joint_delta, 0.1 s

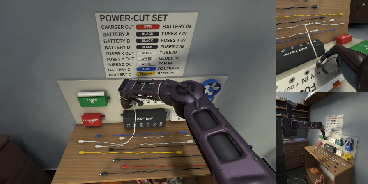R joints 91 10 -114 59 80 -54 -57, 657 -58 1030, 59 -55 -60, -3 72 -69, 0, tips 16 33 103, 14 50 105, 5 38 53, -9 36 47, -19 35 42. Torso joints 784. Base. Head -8 38. Camera 132 -12 1519, 79 -11 -61, -14 -99 0

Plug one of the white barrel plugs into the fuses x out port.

R499498498491491506505500t499526486i506469482m500499501r500500500l500500500 B500500500
